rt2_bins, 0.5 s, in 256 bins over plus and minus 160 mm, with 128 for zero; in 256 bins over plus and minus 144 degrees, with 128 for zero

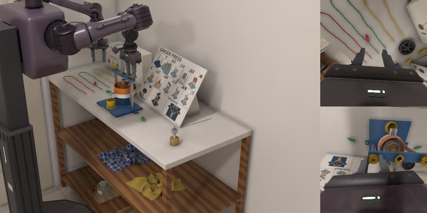R 482 -78 198, 0 0 -100, -5 100 0, 29. L 547 309 151, 0 0 -100, 64 -77 0, 48. Base. Camera -760 -1754 1040, 58 68 -44, 76 -65 0

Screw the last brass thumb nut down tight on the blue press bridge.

0 128 128 128 128 128 128 164 128 128 128 128 128 128 143 128 128 128
